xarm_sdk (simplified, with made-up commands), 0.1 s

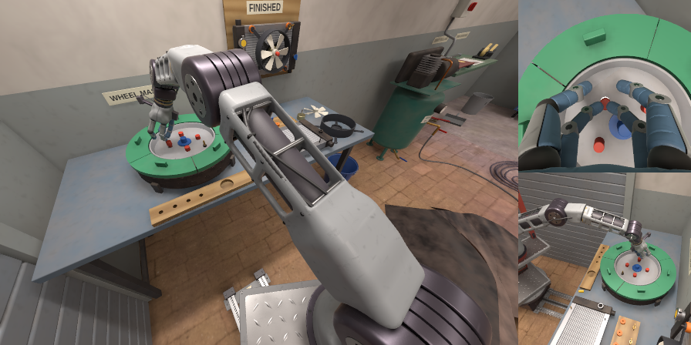R 955 513 144, 9 41 -91, 98 -21 -1, 34, tips 18 -25 146, 18 25 147, -18 8 147, -18 -8 147. Base. Camera 303 181 551, 69 -8 -72, -11 -99 0
arm.set_servo_cartesian([955.5, 513.2, 143.8, -179.7, -25.0, 77.5])
arm.set_gripper_position(229)
arm.move_thumb(18.4, -24.9, 146.2)
arm.move_index(18.4, 25.1, 146.7)
arm.move_middle(-18.4, 8.1, 146.5)
arm.move_ring(-18.4, -8.0, 146.7)
base.move(0.0, 0.0, 0.0)

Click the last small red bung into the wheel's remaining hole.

arm.set_servo_cartesian([955.6, 514.2, 138.3, -179.7, -25.0, 77.5])
arm.set_gripper_position(230)
arm.move_thumb(18.4, -25.1, 146.2)
arm.move_index(18.4, 24.3, 146.8)
arm.move_middle(-18.4, 8.2, 147.0)
arm.move_ring(-18.4, -8.1, 147.2)
